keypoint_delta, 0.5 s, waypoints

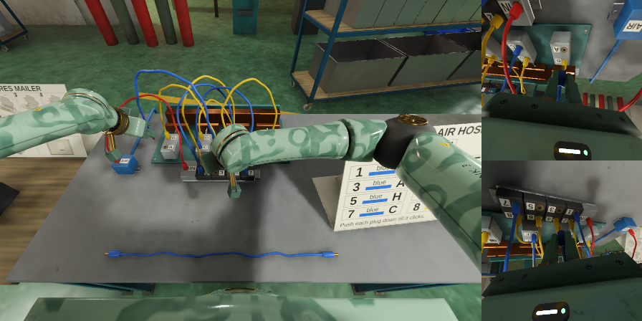R -68 428 335, -29 82 50, -87 -1 -49, 14. L -294 409 435, 15 82 56, -97 1 25, 14. Base. Head 0 52. Camera 571, 0 78 62, 100 0 0

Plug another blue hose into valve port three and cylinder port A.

R487551525486500494510500508 L508551528514498497487499505 B500500500 E500500
